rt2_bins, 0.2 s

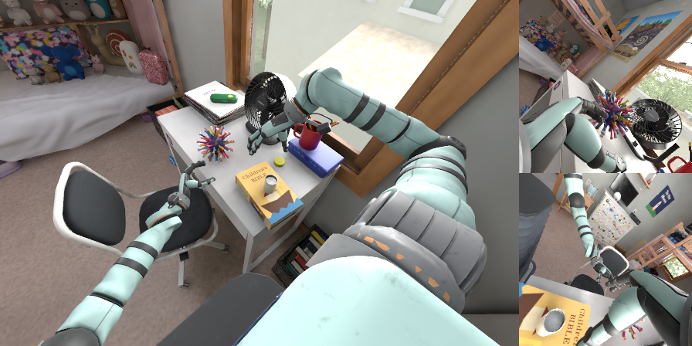R 372 -346 965, -1 0 -100, 52 86 0, 81, tips 13 -11 103, 18 89 104, 4 90 105. L 508 -210 832, -11 -99 6, -99 11 5, 65, tips 8 -1 104, 18 -78 105, 3 -79 105. Camera 131 -55 1337, 41 -46 -79, -65 -75 10

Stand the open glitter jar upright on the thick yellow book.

1 128 128 128 128 128 128 0 128 128 128 128 128 128 128 128 128 128 128 128 128 128 128 50 128 128 128 128 128 128 128 128 128
